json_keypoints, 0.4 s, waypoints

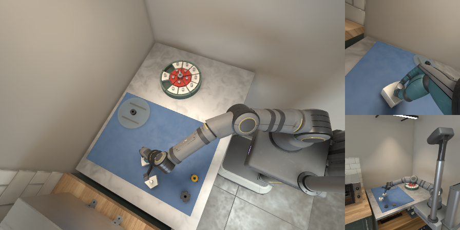R 611 358 50, 14 31 -94, 90 -43 0, 3, tips 13 28 105, 13 51 105, 6 37 60. Base. Camera 374 345 855, 24 -28 -93, -90 -43 -10
{"arm": {"points": [593.9, 321.1, 163.3, 600.7, 362.9, 50.4, 621.8, 352.9, 50.4], "thumb": [12.9, 28.0, 104.7], "index": [12.9, 51.2, 105.4], "middle": [5.6, 36.7, 60.0]}, "base": [0.0, 0.0, 0.000]}

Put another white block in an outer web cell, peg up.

{"arm": {"points": [595.8, 311.5, 194.2, 604.1, 352.6, 81.3, 622.2, 344.0, 81.3], "thumb": [13.5, 35.3, 102.6], "index": [13.9, 44.3, 103.4], "middle": [5.7, 36.8, 55.5]}}
